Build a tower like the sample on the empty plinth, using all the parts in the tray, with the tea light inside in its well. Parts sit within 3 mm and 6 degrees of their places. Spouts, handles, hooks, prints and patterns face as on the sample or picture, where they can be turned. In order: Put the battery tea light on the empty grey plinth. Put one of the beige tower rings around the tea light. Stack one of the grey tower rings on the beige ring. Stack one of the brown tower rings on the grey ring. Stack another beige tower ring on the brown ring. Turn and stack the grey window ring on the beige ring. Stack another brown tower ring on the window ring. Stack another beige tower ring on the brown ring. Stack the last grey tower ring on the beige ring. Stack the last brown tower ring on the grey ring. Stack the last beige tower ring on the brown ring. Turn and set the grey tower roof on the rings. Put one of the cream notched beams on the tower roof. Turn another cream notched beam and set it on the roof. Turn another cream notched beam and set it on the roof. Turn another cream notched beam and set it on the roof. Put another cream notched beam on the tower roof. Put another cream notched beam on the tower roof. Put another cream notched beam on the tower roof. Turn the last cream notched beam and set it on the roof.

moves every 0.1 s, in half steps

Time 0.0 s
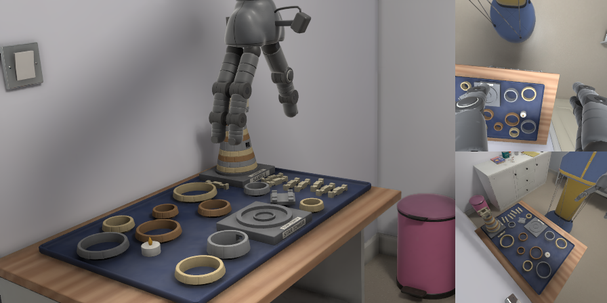C515 R509548473500600499442499419152t500408677i515590678m485590678e561429563

R501498498
B504504500
B513513500
B523523500
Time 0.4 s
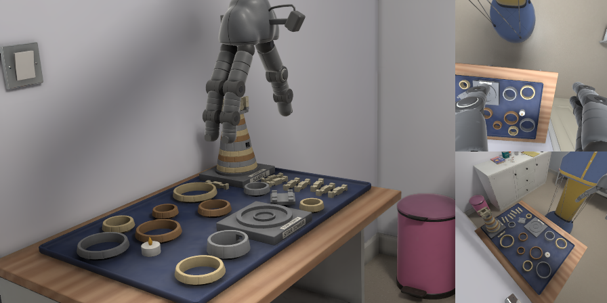C515 R507547473499600499442499419152t500408677i515590678m485590678e558429563

B530529500
B530529500
B523523500
B511512500
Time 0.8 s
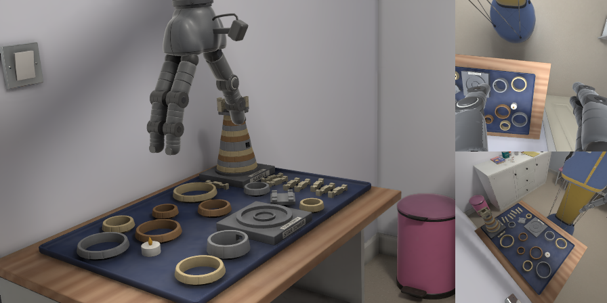C515 R487549469501600499442500419152t500408677i515590678m485590678e541429560

hold
hold
hold
hold
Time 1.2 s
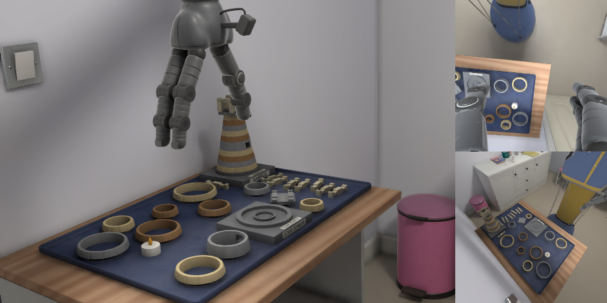C515 R489548470500600499442499419152t500408677i515590678m485590678e541429560

hold
hold
hold
hold
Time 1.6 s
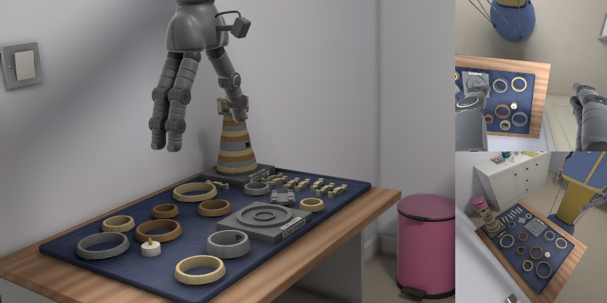C515 R488548469500600499442499419152t500408677i515590678m485590678e540429560

hold
R497502505t500502500i500498500m500498500
R491508513t500511500i500489500m500489500
R483518523500502500500t500512500i500488500m500488500
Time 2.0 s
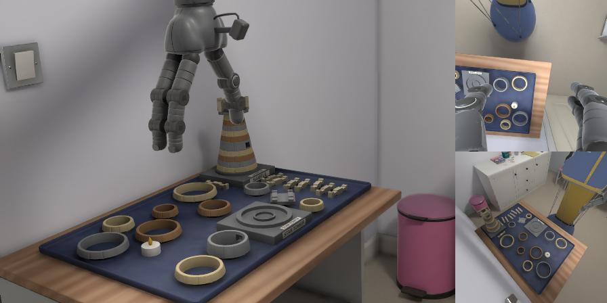C515 R487550472500600499442499419144t500416677i515582679m485582679e541430561

R479528532500504500500t500510499i500490499m500490499
R472542544500504500500t500508499i500490499m500490499
R466554554500506500500t500506500i500489500m500489500
R461564561502508500500t500506500i500488500m500488500e496540524
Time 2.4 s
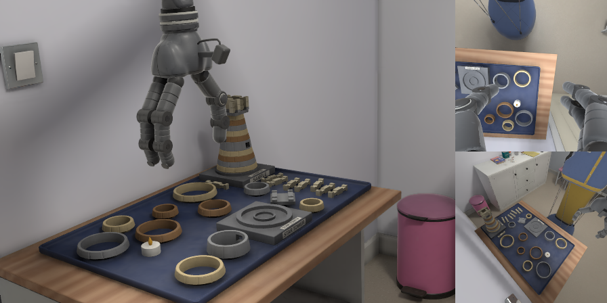C515 R481558481501600499439499421123t500425677i515571678m485571678e540437566

R460570563502508501500t500507500i500488500m500488500e495542522
R460570561500508502500t500507500i500488500m500488500e494550524
R460572561500508502500t500508500i500488500m500488500e494552524
R459572566502508501500t500508500i500488500m500488500
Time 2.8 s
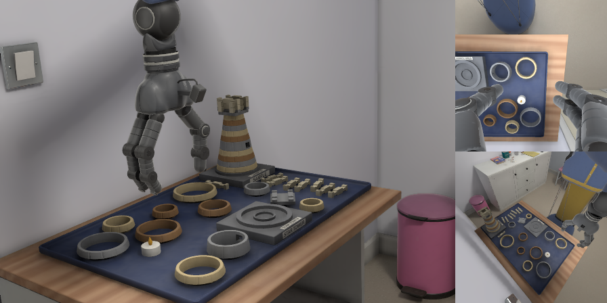C515 R471575495501600499434500425100t500434677i515556678m485556678e538447571

R460572563502508501500t500509500i500488500m500488500
R460572563500508502500t500509500i500488500m500488500
R458572564500508502500t500510500i500488500m500488500
R461574561502506501500t500509500i500488500m500488500e492552508
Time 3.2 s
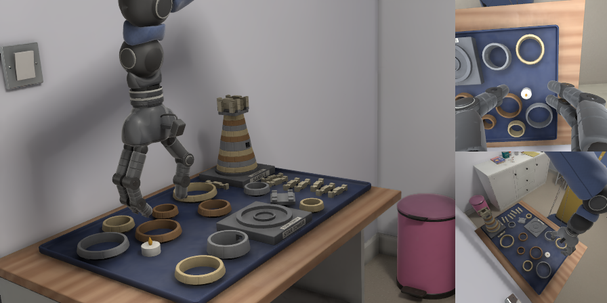C515 R462592510501600499430500429074t500445677i515541678m485541678e537459574

R463570552502506501500t500511500i500495500m500495500e487550499
R469560543t500512500i500495500m500495500e489546499
R478550534500504502500t500512500e492542500
R483536525t500503500i500499500m500499500
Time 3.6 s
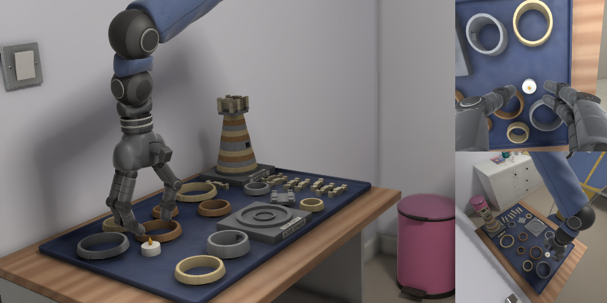C515 R454607521501600500427501432050t500461677i515533678m485533678e534468574

R491524515t500507499i500493499m500493499
R495510505t500504500i500499500m500499500
Rt500507499i500495499m500495499
Rt500502500i500502500m500502500
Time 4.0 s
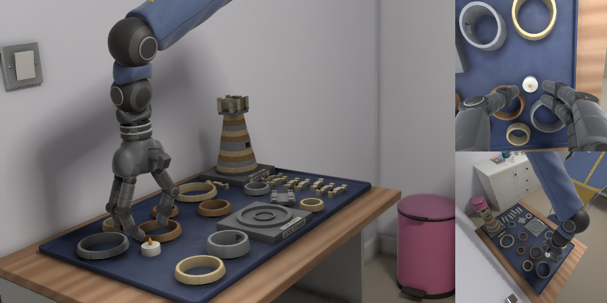C515 R453609523500600500427500432041t500466676i515530677m485530677e534471575

hold
hold
hold
R501496496
hold
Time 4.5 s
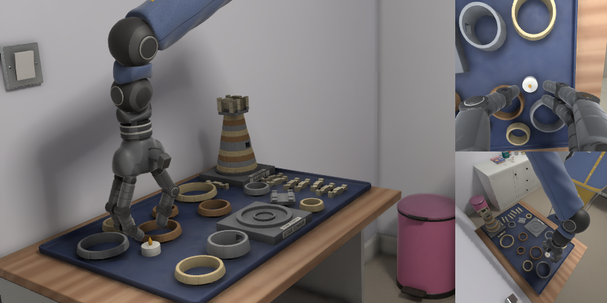C515 R453609523500600500427500432043t500466676i515532678m485532678e534471575

R501496496
hold
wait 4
R502508500
R503520503
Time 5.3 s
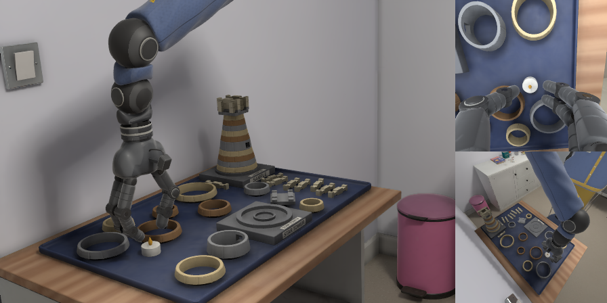C515 R453610523500600500427500432043t500466676i515532678m485532678e534472575

R505530503
R504532501
R502526500
R500518500t500504500i500497500m500497500
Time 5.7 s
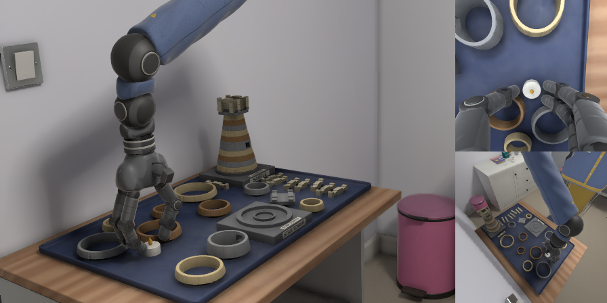C515 R454617523500600500427500432043t500466676i515532678m485532678e534477575

R500510498t500511500i500490500m500490500
Rt500502500i500498500m500498500
R501498498t500501500i500499500m500499500
Rt500500501i500496500
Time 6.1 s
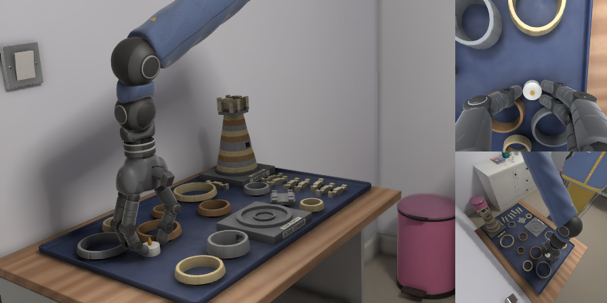C515 R454618523500600500427500432034t500471676i515527678m485527678e534478575

Rt500500501i500496500
Rt500499500i500496500m500501500
Rt500503499i500499500m500499500
Rt500507498i500498499m500496499
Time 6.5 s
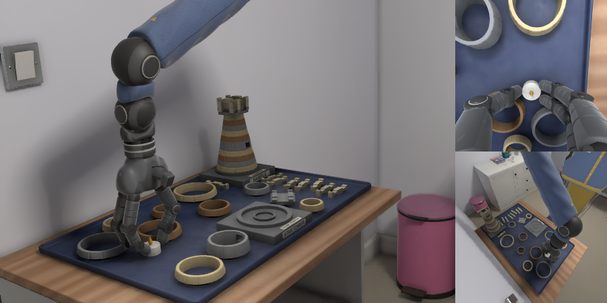C515 R454618524500600500427500432032t500471677i515524678m485528678e534478575

Rt500506499m500497500
hold
Rt500504499i500496499m500497500
Ri500495499m500496499
Rt500505499
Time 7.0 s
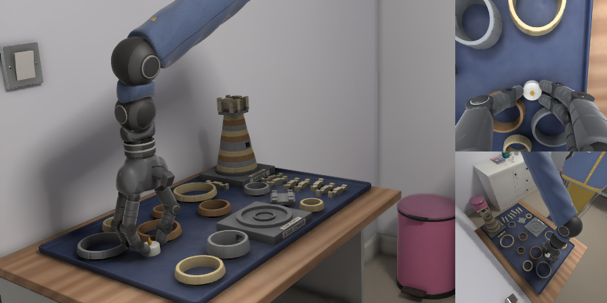C515 R454618524500600500427500432029t500474677i515524678m485526678e534478575

Ri500494499m500495499
Rt500506498
R501496498
R506488501e500492498
